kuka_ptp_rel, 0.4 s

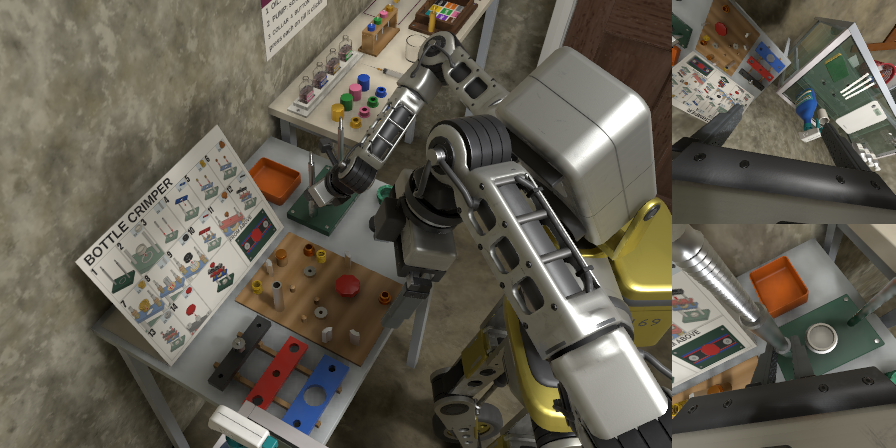R joints 81 74 -118 115 27 -69 -66, 417 -433 879, 45 -46 -76, -72 -69 0, 20. L joints -19 147 73 101 136 -97 64, 316 120 1349, 29 -1 -96, 0 100 -1, 110. Torso joints 464. Base. Camera 386 533 1953, -1 -63 -78, -100 3 0

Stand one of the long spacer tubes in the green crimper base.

R: PTP_REL {A1 -0.06, A2 -0.05, A3 0.00, A4 0.08, A5 -0.18, A6 -0.20, A7 0.20}
R: GRIP(43.1)
L: PTP_REL {A1 0.06, A2 -0.07, A3 0.01, A4 0.07, A5 0.02, A6 -0.01, A7 0.02}
